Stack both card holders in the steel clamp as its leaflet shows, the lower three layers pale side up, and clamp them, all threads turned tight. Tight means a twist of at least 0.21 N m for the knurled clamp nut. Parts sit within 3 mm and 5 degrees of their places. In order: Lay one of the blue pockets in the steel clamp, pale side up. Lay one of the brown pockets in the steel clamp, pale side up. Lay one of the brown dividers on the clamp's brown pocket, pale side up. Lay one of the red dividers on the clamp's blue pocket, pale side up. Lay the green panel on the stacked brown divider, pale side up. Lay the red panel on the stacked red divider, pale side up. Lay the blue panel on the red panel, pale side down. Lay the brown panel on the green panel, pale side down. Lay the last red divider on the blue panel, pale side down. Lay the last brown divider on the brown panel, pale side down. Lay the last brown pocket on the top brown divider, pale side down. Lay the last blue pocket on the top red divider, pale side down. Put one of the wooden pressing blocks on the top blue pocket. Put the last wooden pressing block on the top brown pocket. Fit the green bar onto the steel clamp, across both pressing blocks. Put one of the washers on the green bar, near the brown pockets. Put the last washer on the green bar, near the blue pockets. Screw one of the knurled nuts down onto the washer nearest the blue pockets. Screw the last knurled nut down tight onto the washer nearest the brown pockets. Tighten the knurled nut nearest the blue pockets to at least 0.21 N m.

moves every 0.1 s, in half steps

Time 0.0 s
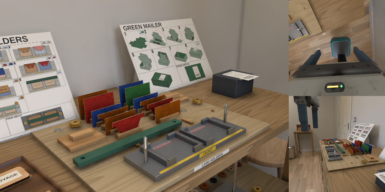C519 R618527442499600500590501544110e665425374

hold
B499500504
B496500514
B492500529
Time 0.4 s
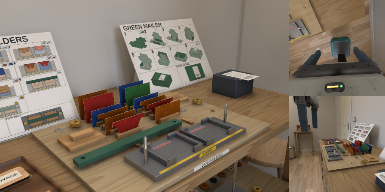C519 R618527441499600500589501545110e666425374

B487500546
R498500498 B484500562
R498500498 B481500578
B479500591
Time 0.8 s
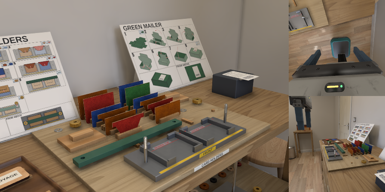C519 R611527426499600500583501556110e667425367

R500500498 B478500601
B478500608
R496500498500498500500 B478500612
B478499612
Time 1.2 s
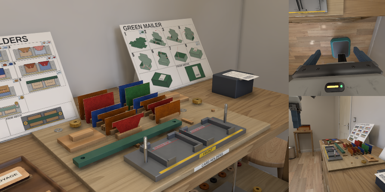C519 R603527402500600500569501572110e670425356

B481500608
B483500599
B484497583
R510496505 B489499567
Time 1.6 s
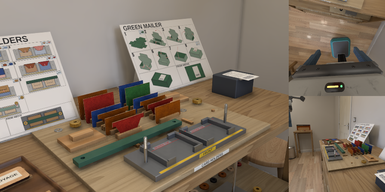C519 R599527379499600500554501584110e673425346

B494500549
R492506501 B496498528
R508498505500502500500 B503497522
B515498528
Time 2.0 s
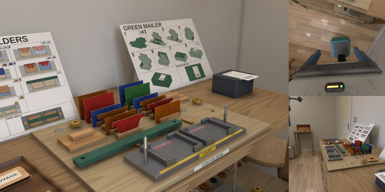C519 R595527373499600500549500587110e672425344

B525498540
R494504502 B533498552
R502500500 B540499565
B544501574
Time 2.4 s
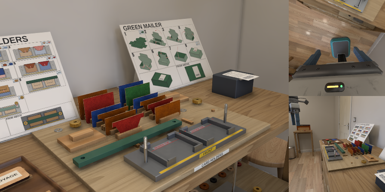C519 R577527369500600500540500592110e659425348

B542501577
B538502575
B531504564
B521505547
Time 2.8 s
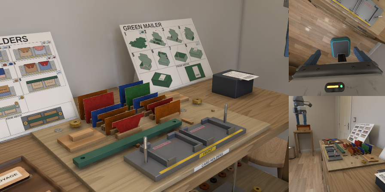C519 R559528360500600500526500597110e643425351

B509505528
B506508504
R502498502 B512508487
B522508470
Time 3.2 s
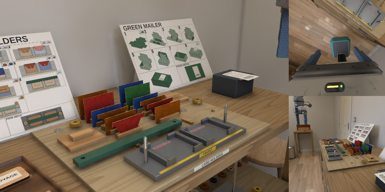C519 R555527358500600500523500597110e638425352

B530506448
R498502502 B537504425
R500500502 B543502408
B547500396
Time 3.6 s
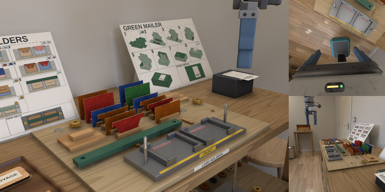C519 R540527374500600500532500595110e624425358

B548499390
B547497390
R502500502 B545494400
B538494411
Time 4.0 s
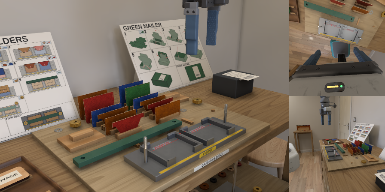C519 R529528402500600500551500586110e607425369

R502498496 B529493426
B521490455
R502500500 B511488480
hold
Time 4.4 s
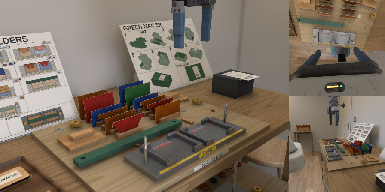C519 R528527416500600499560500580110e600425376

R501498492
hold
hold
hold
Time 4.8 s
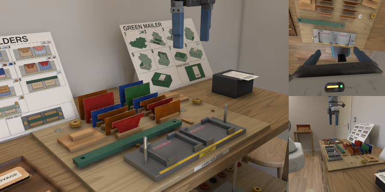C519 R527527415500600500560500580110e600425376

hold
hold
R496500504500496500460 B500500500
R495500512500492500460
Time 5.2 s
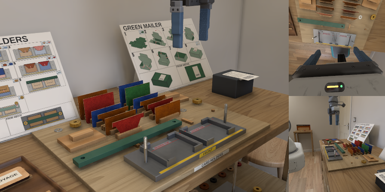C519 R526527416500600500559500581107e599425377

R484500533500478500460
R475500550500464500460
R465502569500450500460
R456510583500440498460
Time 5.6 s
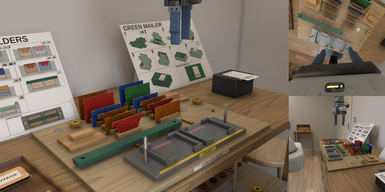C519 R520528428500600500532500595071e592427382

R454526589500436498460
R454544591500436500460
R454568591500436502465
R454588591500434502500
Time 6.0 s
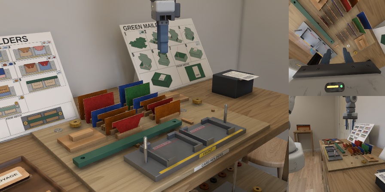C519 R510539448500600499484501599035e576433396

R454600589502434502500
R456602585502438502500
R463598573502446502500
R470590560502456502500
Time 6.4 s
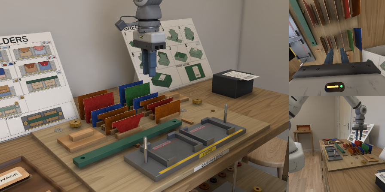C519 R501561465500600500444500583022e561448413

R479572542502470502500
R488552523502482500500
R495530508
R498514502500498502500
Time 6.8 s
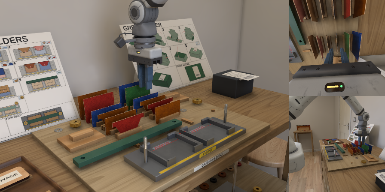C519 R499571470500600500434500575022e555456420

hold
hold
hold
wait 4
R500508500
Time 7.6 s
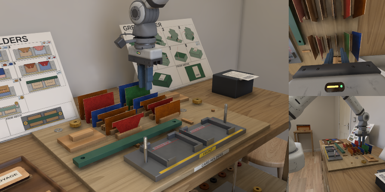C519 R499571470499600500434499575022e555456420

R500518500
R500530500500502498500
R502536502
R500528502500500500500
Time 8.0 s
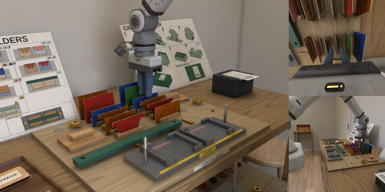C519 R499578470500600500435500576022e553459422

R500516502
hold
hold
R500498500500500500478
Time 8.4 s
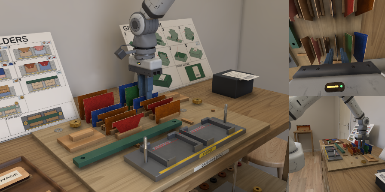C519 R499579470500600500435500576022e552460423

hold
hold
hold
hold
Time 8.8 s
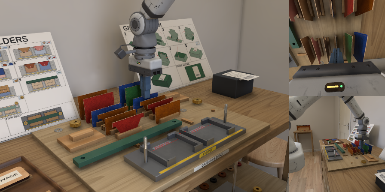C519 R499579470500600500435500576001e552460423

hold
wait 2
R502490500
R502474500
R502444498
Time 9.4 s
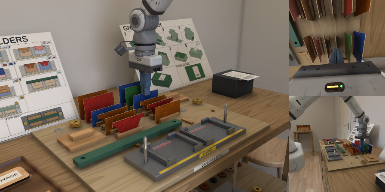C519 R499575470500600500435500576000e553459422

R502420498500504500500
R505416492500516500500
R513428483500532500500
R522452472500554500500
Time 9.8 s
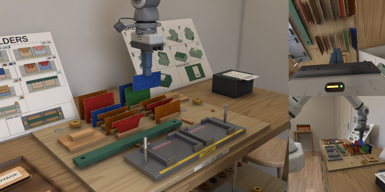C519 R501559468500600500449500586000e559450416

R529476462500574500500
R535492456500584500500
R537498453500588500500
R537498453500590500500
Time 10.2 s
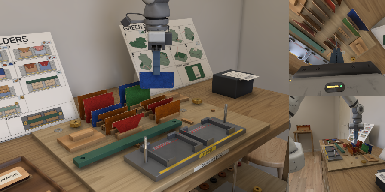C519 R509557458499600500510500600000e565443410

R537498453500590498500
R537500453500590498500
R537500453498590496500
R539498453493590490500
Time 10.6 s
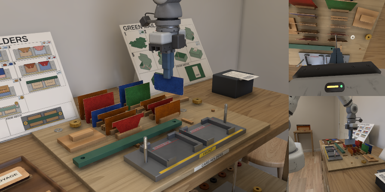C519 R517557448502600499570500571000e570438404

R539500451489590483500
R541502449484590473500
R542504447482590465500
R544514447483588457500
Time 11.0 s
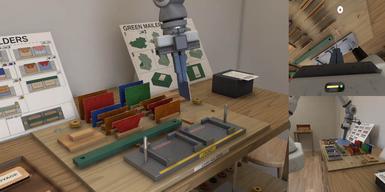C519 R526557437517597481598485513000e570438404

R542524447485586453500
R540532447490582447500
R543536449494578442500
R537538453498566446500
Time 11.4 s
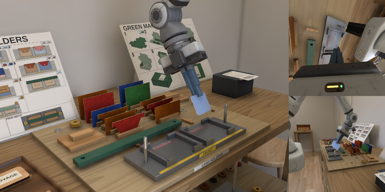C519 R535565426536584459575448460000e563445410

R531538462501554452500
R522532472502538464500
R513524483500522478500
R506512494501510490500
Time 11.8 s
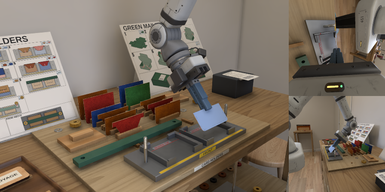C519 R539571420543574449549433444000e556452415

R502506498
hold
hold
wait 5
R502504500
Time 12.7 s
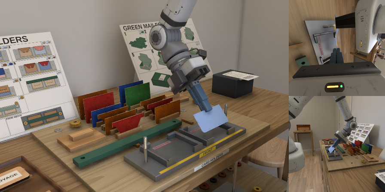C519 R539572420543574449549433444000e556452416

R502508498
R504516496
R506524494
R506524494
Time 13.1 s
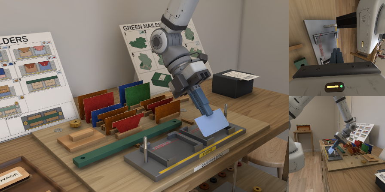C519 R540575420544574449549433444000e554454417

R504520494
R504512496
R502506498
hold
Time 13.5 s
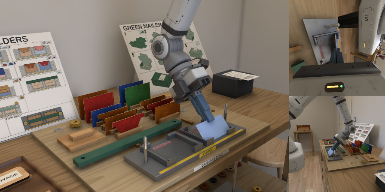C519 R541578419543574449549433444000e553455417

R500500500498500500540
R500500500498500500540
R502500500500500500540
R500498500500500500540
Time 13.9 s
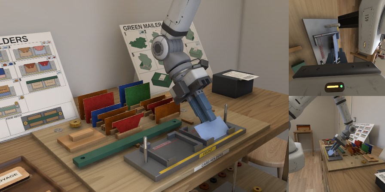C519 R541578419544574449549433444020e553456418

R500498500500500500540
R500500500500500500539
hold
hold
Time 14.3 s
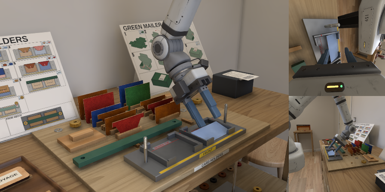C519 R541578419543574449549433444056e553456418

hold
hold
hold
hold
R500482500502500502460
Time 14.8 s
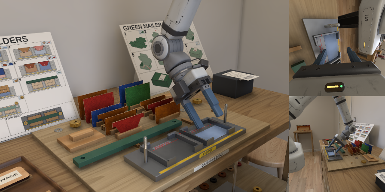C519 R541578419544574449549433444068e553456418

R496466504502500502460
R487462519509500507460
R473468538519500517460
R452484561532500526466
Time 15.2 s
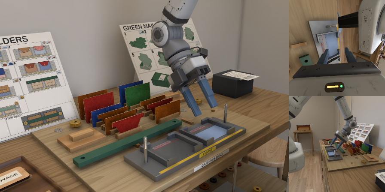C519 R537571423538580455553441440047e558449414

R439500580540500533500
R430506591545500539500
R430504593545500539500
R441502578540500533500
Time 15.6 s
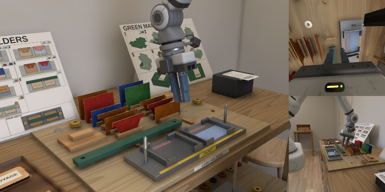C519 R523571441514597483564478426022e563445411

R452502563532500528500
R469502538521500519500
R485500519511500509500
R494500506504500504500
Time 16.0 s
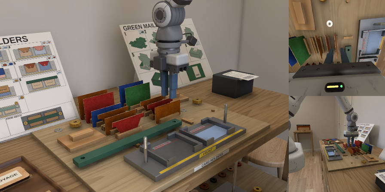C519 R516572451500600499566499424022e564444410

hold
hold
hold
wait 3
R500506500
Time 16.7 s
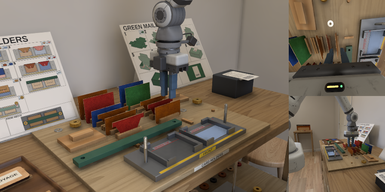C519 R516572451499600500565500424022e564444410

R502514500
R502526498
R502534496
R502528498
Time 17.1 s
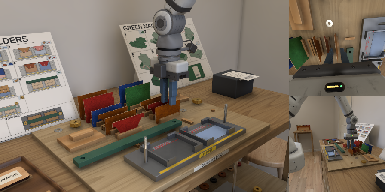C519 R516578451500600500565500424022e562446412

R502516498
hold
hold
R500500500500500500478
hold
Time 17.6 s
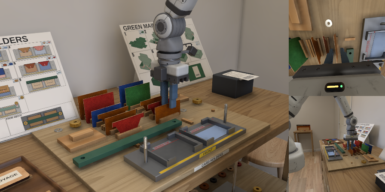C519 R516579450500600500565500424022e561447413

hold
hold
hold
hold
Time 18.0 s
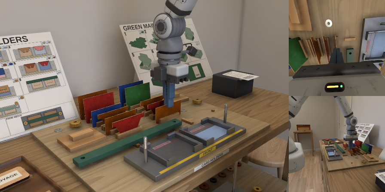C519 R516579450499600500565500424000e561447413

hold
hold
R500486500
R500472500
R500448500
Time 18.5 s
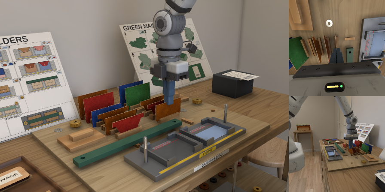C519 R516576450499600500565500424000e562446412

R502432498500496500500
R499438492500484500500
R499458482500468500500
R496480470500446500500
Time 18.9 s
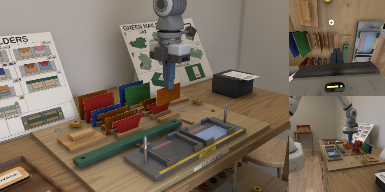C519 R516564449499600500574500433000e568440406

R495494460500426498500
R495498456500416498500
R495500454500412500500
R497500452498410500500
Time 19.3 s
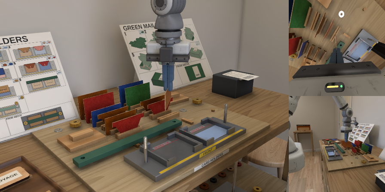C519 R515563439500600500599500487000e568438401

R495500452498410500500
R495500452498410500500
R495500452496410498500
R497500450490410495500
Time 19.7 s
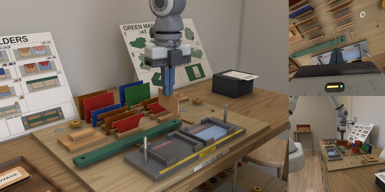C519 R514563429501600499585500552000e568437396

R499500450481410491500
R500498448471412488500
R502498446461412487500
R500500446453412489500
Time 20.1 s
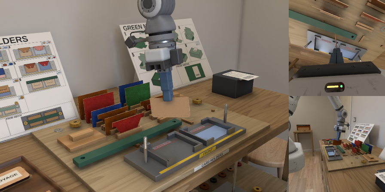C519 R514563417514598483535511593000e563439396

R500502446447414494500
R500510446444418500500
R502518448442424504500
R501526452446434508500
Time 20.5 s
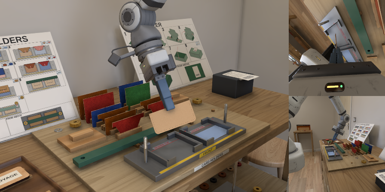C519 R514565405534585460477548585000e552447400

R501528460453446509500
R502526472464462506500
R501522484476478504500
R500514494488490503500
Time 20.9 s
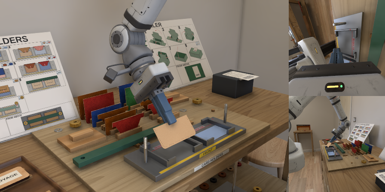C519 R515570399543575450453566559000e543456403

R500506498
hold
hold
hold
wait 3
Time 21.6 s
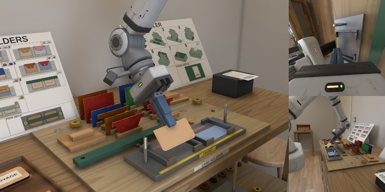C519 R514572399544574449451567556000e543456403

hold
R502504498
R504508498
R504516496
R506524494
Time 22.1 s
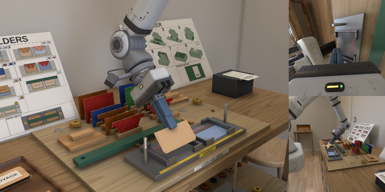C519 R515574398544574449451567556000e542457403

R505524492
R504520494
R502512496500500502500
R502506498
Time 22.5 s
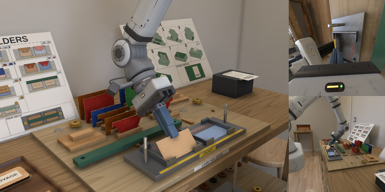C519 R516578397543574449451567556000e540459404

hold
R500500500500500500540
R500500500500500500540
R500500500500500500540
